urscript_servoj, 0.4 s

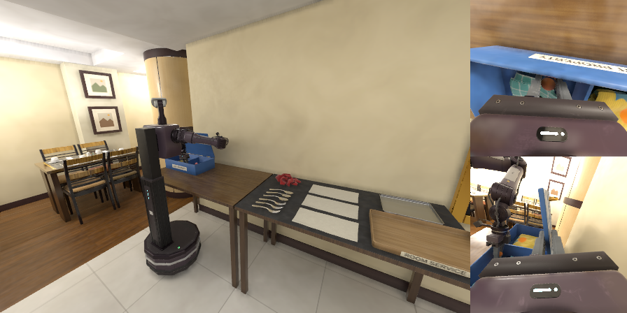R joints 68 58 -79 93 -11 54 51, 539 -70 325, 0 100 0, 95 0 31, 13. L joints 102 39 -125 126 -50 -7 -10, 341 92 74, 0 -21 -98, 0 98 -21, 28. Torso joints 747. Base. Camera -881 -1359 656, 80 54 -26, 55 -83 -3
servoj([1.1922, 1.0058, -1.3703, 1.6291, -0.1898, 0.9496, 0.8894]) # right
rq_move(226) # right
servoj([1.7803, 0.6873, -2.1864, 2.2068, -0.8718, -0.1154, -0.1666]) # left
rq_move(191) # left
set_torso([0.747])
set_base([0.000, 0.000, 0.0000])

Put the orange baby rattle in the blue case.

servoj([1.7778, 0.6854, -2.1873, 2.2057, -0.8710, -0.1178, -0.1657]) # left
rq_move(149) # left
set_base([0.000, 0.000, -0.0001])
